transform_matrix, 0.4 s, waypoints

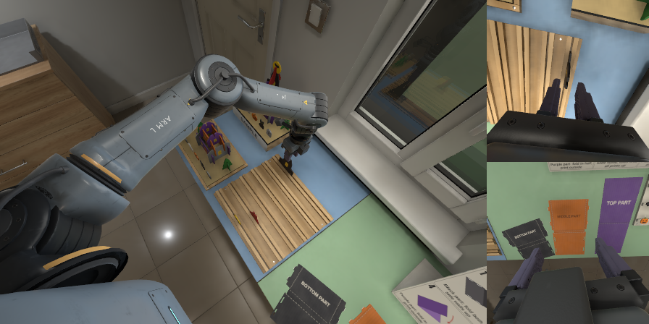R 371 -385 254, 0 0 -100, 0 -100 0, 94. L 608 211 131, 0 0 -100, 99 -15 0, 28. Base. Head 47 63. Camera 203 47 842, 31 34 -89, 74 -68 0
right matrix: 1.000 0.000 0.001 0.371 0.000 -1.000 0.003 -0.385 0.001 -0.003 -1.000 0.254; gripper: 0.094
left matrix: 0.155 0.988 0.002 0.608 0.988 -0.155 0.002 0.211 0.003 0.002 -1.000 0.131; gripper: 0.028
base: 0.000 0.000 0.000
head: 0.828 1.098

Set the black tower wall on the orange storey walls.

left matrix: 0.153 0.988 0.003 0.606 0.988 -0.153 0.003 0.211 0.003 0.002 -1.000 0.099
head: 0.827 1.098
